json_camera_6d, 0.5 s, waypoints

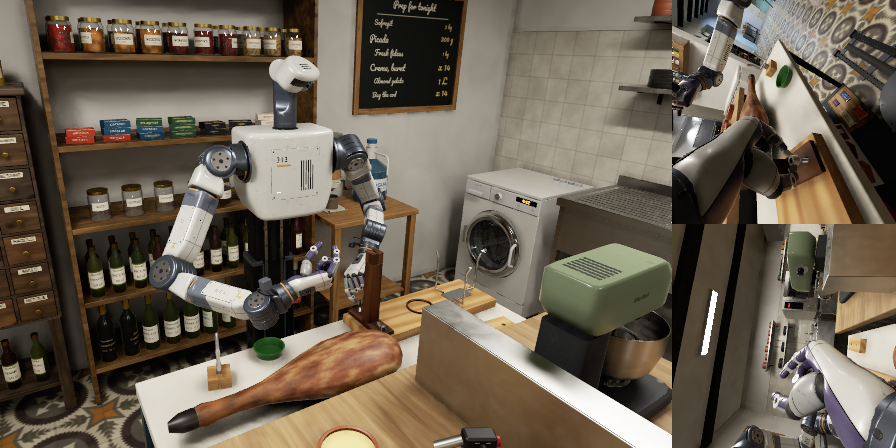R -23 61 1204, 28 -82 50, 96 22 -19, 12, tips 15 27 124, 15 66 125, 6 44 74, -10 40 66, -21 39 59. L 77 235 1540, 21 98 1, 77 -17 62, 21, tips 16 -22 124, 15 -71 125, 6 -45 63, -10 -43 56, -22 -42 51. Base. Camera 841, 3 -94 -34
{"right": {"position": [-0.023, 0.061, 1.204], "rotation": [-0.046, -0.535, -0.843, 0.958, 0.216, -0.189], "gripper": 0.012, "thumb": [0.015, 0.027, 0.124], "index": [0.015, 0.066, 0.125], "middle": [0.006, 0.044, 0.074], "ring": [-0.010, 0.040, 0.066], "little": [-0.021, 0.039, 0.059]}, "left": {"position": [0.077, 0.235, 1.540], "rotation": [-0.607, 0.121, 0.785, 0.766, -0.173, 0.619], "gripper": 0.021, "thumb": [0.016, -0.022, 0.124], "index": [0.015, -0.071, 0.125], "middle": [0.006, -0.045, 0.063], "ring": [-0.010, -0.043, 0.056], "little": [-0.022, -0.042, 0.051]}, "base": [0.000, 0.000, 0.000]}

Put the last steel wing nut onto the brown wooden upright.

{"right": {"position": [-0.023, 0.061, 1.204], "rotation": [-0.046, -0.535, -0.843, 0.958, 0.217, -0.189], "gripper": 0.013, "thumb": [0.015, 0.027, 0.124], "index": [0.015, 0.066, 0.125], "middle": [0.006, 0.044, 0.073], "ring": [-0.010, 0.040, 0.066], "little": [-0.021, 0.039, 0.059]}, "left": {"position": [0.075, 0.244, 1.540], "rotation": [-0.592, 0.142, 0.793, 0.767, -0.202, 0.609], "gripper": 0.006, "thumb": [0.017, -0.043, 0.119], "index": [0.018, -0.050, 0.119], "middle": [0.006, -0.045, 0.062], "ring": [-0.010, -0.043, 0.055], "little": [-0.021, -0.041, 0.052]}, "base": [0.000, 0.000, 0.000]}
